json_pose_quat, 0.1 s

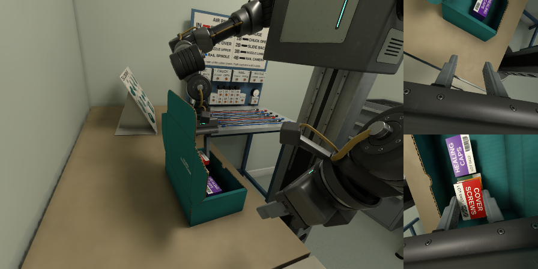R 448 -18 90, 0 24 -97, 100 -2 0, 39. L 440 269 156, -1 -57 -82, -97 -19 14, 45. Base. Camera 690 432 394, -43 -80 -41, -90 43 10
{"right": {"position": [0.448, -0.018, 0.090], "rotation": [0.086, -0.707, -0.696, -0.086], "gripper": 0.039}, "left": {"position": [0.440, 0.269, 0.156], "rotation": [0.239, 0.748, -0.591, 0.184], "gripper": 0.045}, "base": [0.000, 0.000, 0.000]}

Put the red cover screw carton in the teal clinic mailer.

{"right": {"position": [0.449, -0.018, 0.067], "rotation": [0.086, -0.708, -0.696, -0.087], "gripper": 0.034}, "left": {"position": [0.440, 0.268, 0.156]}}
